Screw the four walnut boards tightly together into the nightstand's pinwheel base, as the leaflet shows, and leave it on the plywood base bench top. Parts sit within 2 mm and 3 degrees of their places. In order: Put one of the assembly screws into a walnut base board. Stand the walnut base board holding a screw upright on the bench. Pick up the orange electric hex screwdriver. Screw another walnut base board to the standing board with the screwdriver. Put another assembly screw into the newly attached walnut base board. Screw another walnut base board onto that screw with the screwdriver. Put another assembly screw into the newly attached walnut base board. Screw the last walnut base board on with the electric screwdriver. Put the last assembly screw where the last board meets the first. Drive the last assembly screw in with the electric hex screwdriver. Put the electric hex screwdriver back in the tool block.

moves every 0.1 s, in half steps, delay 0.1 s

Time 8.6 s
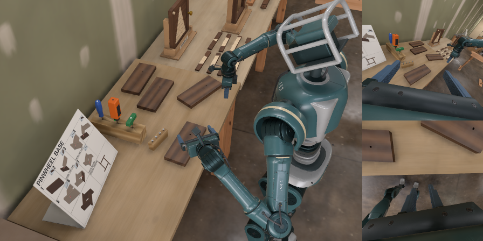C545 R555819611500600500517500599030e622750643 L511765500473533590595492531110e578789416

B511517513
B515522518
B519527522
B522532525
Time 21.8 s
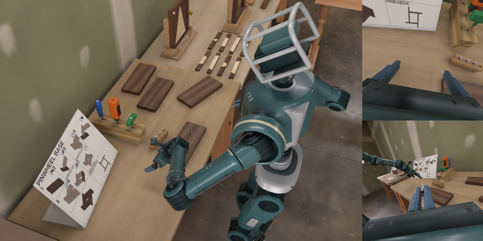C545 R567808587408499460460500592008e674783566 L467833523442577527542500591110e502771438

B487461499
B487461500
B487461500
B487462500
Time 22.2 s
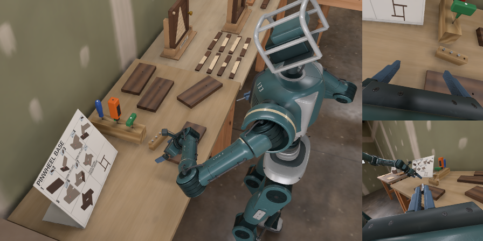C545 R577808598408499460460500592008e682783576 L477833535442577527542500591110e510771448

B487462499
B487463499
B487465500
B488467500
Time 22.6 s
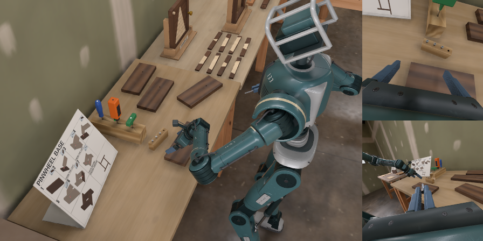C545 R589808613408499461461500592008e696783591 L489833549442577527542500591110e524771464

B490470500
B491473499
B492476500
B493480500
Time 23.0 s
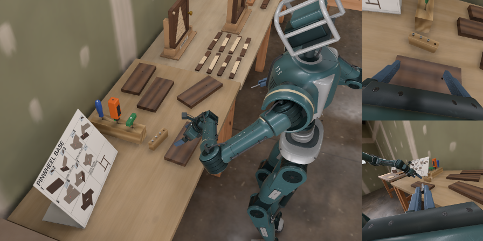C545 R597808622408499461461500592008e702783599 L497833558442577527542500591110e530771472

B494483500
B495487500
B497492500
B499496500
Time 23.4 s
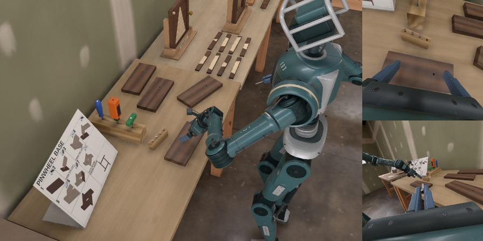C545 R603808628408499461461500592008e708783605 L503833565442577527542500591110e536771478

hold
hold
hold
L487516504
